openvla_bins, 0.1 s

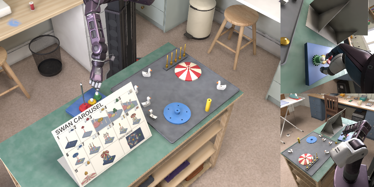R -225 -34 1806, -26 68 69, 12 73 -68, 18, tips 13 18 104, 13 60 105, 5 37 62, -9 34 55, -18 34 49. Base. Camera 2197, 0 -68 -74

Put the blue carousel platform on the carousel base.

128 128 128 128 128 128 59 128 128 128 128 128 128 128 128 128 128 128 128 128 128 128 128 128 128
